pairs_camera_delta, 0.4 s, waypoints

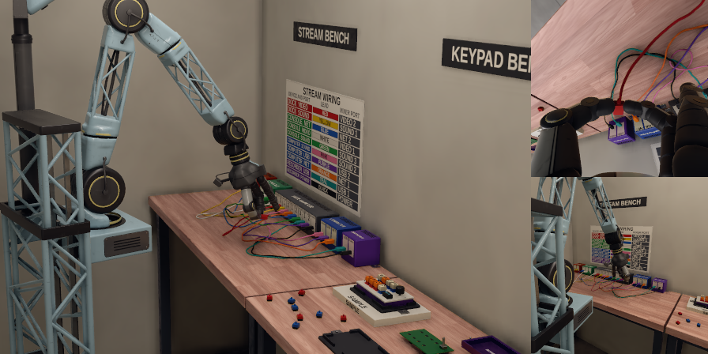R -18 120 2536, 31 93 18, 23 -26 94, 12, tips 0 -19 158, 30 106 171, 0 16 160, -30 95 176. Base. Camera 818, 1 -97 -23

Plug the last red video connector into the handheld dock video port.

position x=-64 y=-89 z=+110 rotation rx=+0.1 ry=-6.2 rz=-1.2 grip=-11 thumb thumb_x=+0 thumb_y=+16 thumb_z=-10 index index_x=+0 index_y=+0 index_z=+0 middle middle_x=+0 middle_y=-26 middle_z=-18 ring ring_x=+0 ring_y=+0 ring_z=+0 | base forward=+0 left=+0 turn_left=+0.0
